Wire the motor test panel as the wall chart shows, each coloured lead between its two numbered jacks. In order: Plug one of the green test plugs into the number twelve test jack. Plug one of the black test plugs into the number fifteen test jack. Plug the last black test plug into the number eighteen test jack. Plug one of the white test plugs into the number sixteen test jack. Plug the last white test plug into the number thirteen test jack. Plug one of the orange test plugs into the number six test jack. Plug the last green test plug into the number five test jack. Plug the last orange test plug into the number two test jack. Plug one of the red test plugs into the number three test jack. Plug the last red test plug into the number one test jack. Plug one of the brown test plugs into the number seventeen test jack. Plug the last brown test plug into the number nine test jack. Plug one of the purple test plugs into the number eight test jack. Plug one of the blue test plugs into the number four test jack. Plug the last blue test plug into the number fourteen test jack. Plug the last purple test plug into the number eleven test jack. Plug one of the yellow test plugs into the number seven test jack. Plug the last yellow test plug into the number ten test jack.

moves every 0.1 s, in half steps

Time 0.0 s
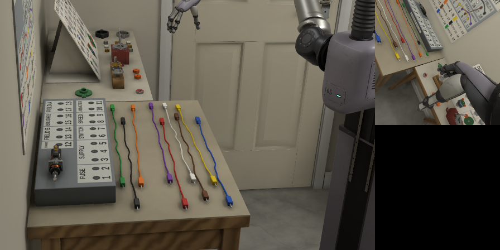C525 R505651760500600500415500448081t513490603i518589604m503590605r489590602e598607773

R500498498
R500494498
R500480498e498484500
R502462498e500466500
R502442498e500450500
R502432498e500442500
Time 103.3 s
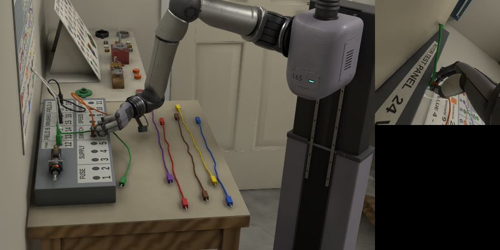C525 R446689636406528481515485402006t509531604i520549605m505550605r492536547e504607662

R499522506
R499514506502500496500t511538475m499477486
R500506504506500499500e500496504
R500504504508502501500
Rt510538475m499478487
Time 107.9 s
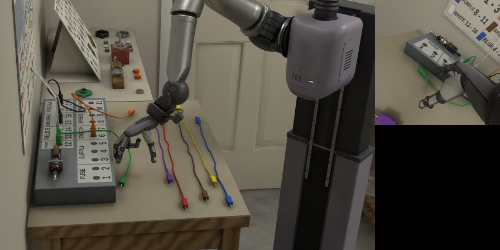C525 R476694606500597476401497487078t512494604i520585606m505585605r492534555e511592663

hold
R500498486500510500500t500502500i500499500m500499500e506504483
R501496470500520500500t500512502i500496501m500494501r500500499e514506464
R501494452502532500500t500503500i500498500m500496500r500500501e526510441
R501496439502538500500t500509501i500497500m500495500r500500499
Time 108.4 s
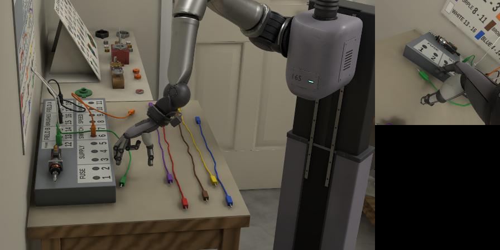C525 R476694601497597476400497497068t512501605i520582606m505581605r492534555e513593659

R502506445500536500500t501519500i500491501m500491500r500500498
R503522459500526500500t501500500i500501500m500499500r500500501
R503536477500516500500t500492499i500502499m500503500r500500501
R503542490
R504538496
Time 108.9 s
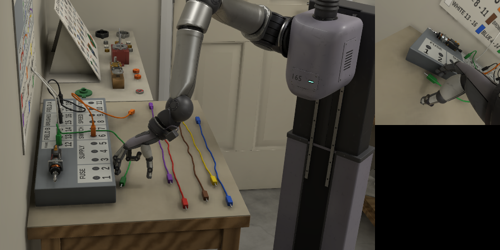C525 R476699595494597477401497512069t513500605i520581605m505580605r492534555e515599649

R504530500
R502518500
hold
Rm500501500
hold
hold
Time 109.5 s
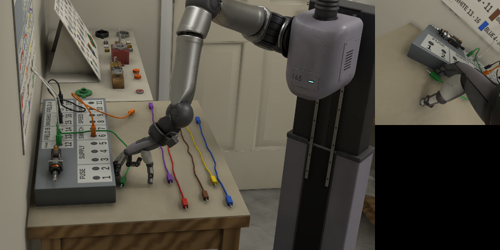C525 R476702595494597477401497512071t512498605i520581605m505581605r492534555e515602647

hold
Rt500503500i500496500m500496500
Rt500511500i500488500m500488500
Rt500511500i500488500
Rt500510500i500488500m500488500
Rt500510500i500488500m500488500
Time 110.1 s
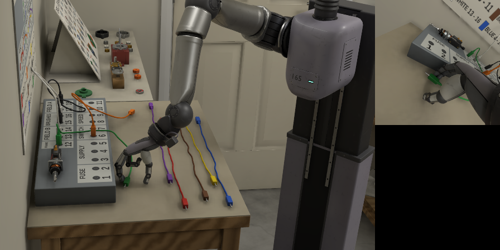C525 R476702595494597477401497512045t513510605i520567605m505567606r492534555e515602647

Rt500510500i500488500m500488500
Rt500510500i500495500m500494500
Rt500499500
Rt501510498i500494499m500493498r500500499
Rt500503500i500497500m500498500r500500501
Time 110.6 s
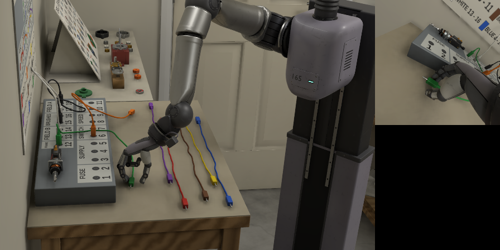C525 R476702595494597477401497512024t513520604i520557605m505556605r492534555e515602647

Rt501512497i500495499m500495498r500500499
Rt500499500i500501500m500502500r500500501
hold
Rt499496501
Rm500501501
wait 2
R500498500500500502500
hold
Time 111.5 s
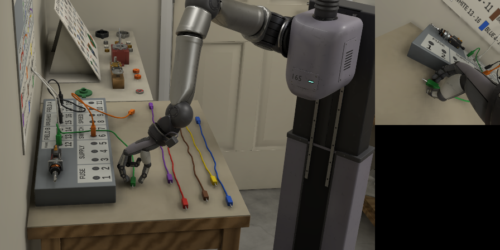C525 R476702595494597477401497512023t512522604i520557605m505557605r492534556e515602647

R498498500500500504500
hold
R498498502
R498498502500500502500
R498498502500500502500
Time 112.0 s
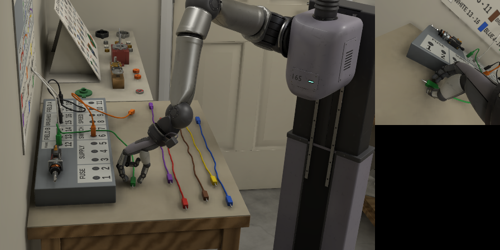C525 R475702595492597477401495512023t512522604i520557605m505557605r492534556e515602647

R498498500500500504500
hold
R500498500
R500498500500500502500
R498500500500500502500
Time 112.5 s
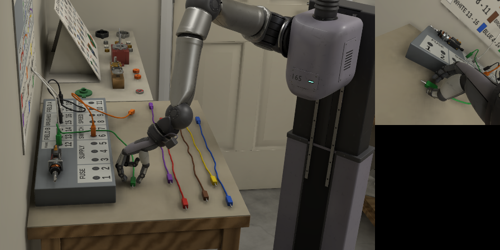C525 R474702595491597477401493512023t512522604i520557605m505557605r492534556e515602647

R498502500500500500500
R498506500500500498500
hold
R500504502
hold
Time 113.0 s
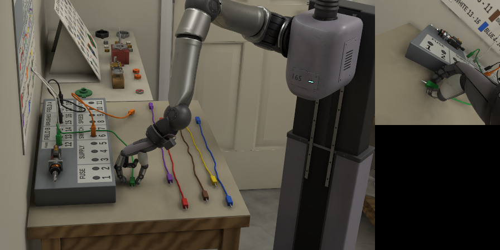C525 R474703595492597477401494512023t512522604i520557605m505557605r492534556e515603647

hold
R506498501500498500500
R510496503500494500500
R510494503500484500500
R507496505500476500500
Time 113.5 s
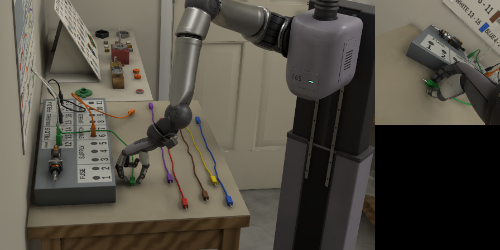C525 R475703596493597477400494508023t513522604i520557605m505557605r492534556e515602647

R505498506500474500500
R503502506500480500500
hold
R502502502500494500500
hold
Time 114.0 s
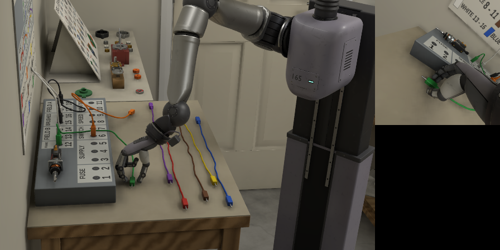C525 R475703596495597476400494497023t513522604i520557605m505557605r492534556e513601650

hold
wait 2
Rt500504500i500496500m500495500
R504500500
Rt500504500m500495500
R504500500t500504500i500496500m500495500
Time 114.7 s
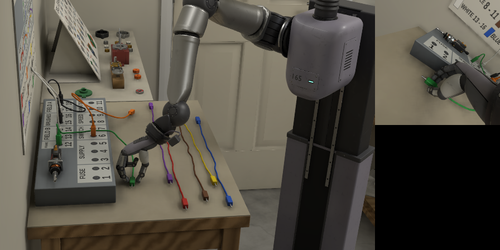C525 R475703596495597476400494497016t513525604i520553605m505554605r492534556e513601650

Ri500496500m500495500
Rt500504500i500496500m500495500
Rt500499500m500494500
Rt500504499i500499500m500498499r500500499
Rt501511496i499496498m499495497r500500498
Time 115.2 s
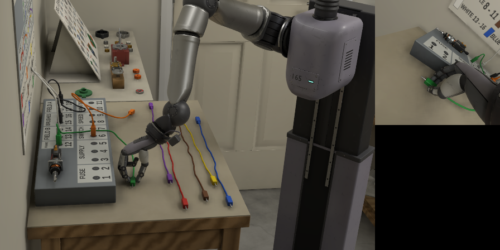C525 R475703596495597476400494497011t513526605i520550605m506549606r492534555e513601650

Rt502520493i499493497m499493496r500500497
Rt502520493i499492497m499492496
Rm499491496r500500498
Ri498491497r500500498
Rr500500498
R502496500m500491496r500500498
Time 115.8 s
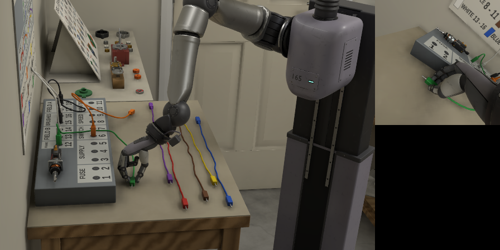C525 R475703596495597476400494497008t513529604i519550605m504549605r492534552e513601650

R502488500
R504470500r500500498
R506444499t501512496i499493498m500494498r500500498
R510418501500498502500
R512398503505494506500t500512496r500501498
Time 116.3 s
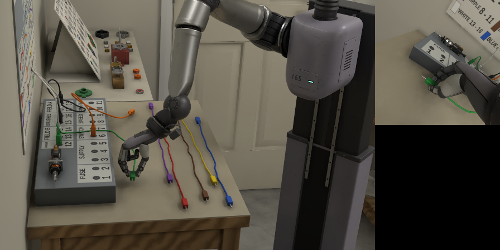C525 R475697596495597476400494497008t513529604i519550605m505550605r492534549e515596651

R511392505512488513500
R507396507519480522500
R501406510526470531500
R497416512533464539500r500501499
R495422513537460542500
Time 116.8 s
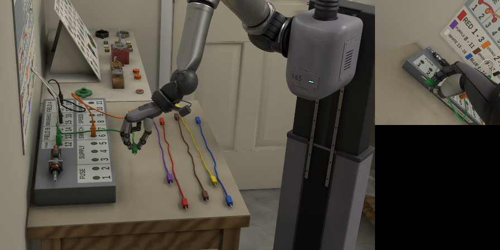C525 R476678598484598486403482482008t512529604i519550605m505550606r492535547e523583655

R495426513539458546500
R493428513539456546500
R493428513539456546500
R494430515539456546500
R494432517539456546500
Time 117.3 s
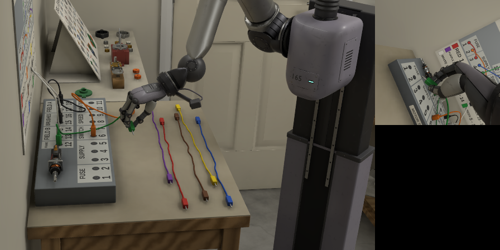C525 R473665601457590502422464449008t512529604i519550605m505550606r492536547e533576655

R490440521540458548500
R487448526540458548500
R478462533540458548500
R470476542539456546500
R465490550539456546500e467500532
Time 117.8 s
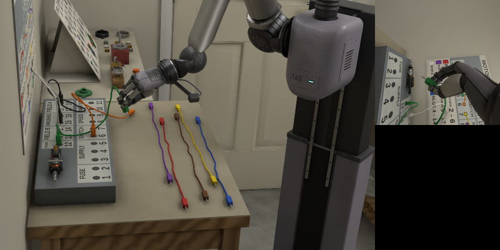C525 R469655605433574507449460424008t512529604i519550605m505550606r492536547e537572658

R462498555539456546500
R460502557537456546500
R460504557537456546500
R460506557539456546500
R460506559539456546500
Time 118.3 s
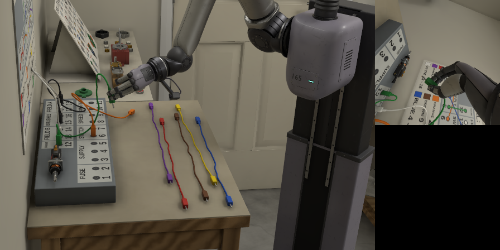C525 R460654617411546499488474404008t512529604i519550605m505550606r492536547e530573663

R460518555537460542500
R459536547530464535500
R461566533523474526500e433560495
R464594518514484517500
R471608507509492509500
